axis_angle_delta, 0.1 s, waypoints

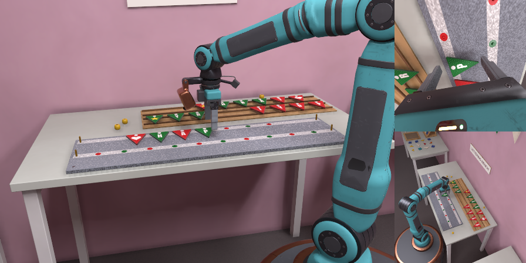R 518 195 55, 0 0 -100, -98 22 0, 93. Camera -554 694 499, 86 -36 -38, -39 -92 -3

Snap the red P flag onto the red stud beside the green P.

position: 0.8 -6.7 1.2; rotation: 0.02 0.99 -0.13 0.6
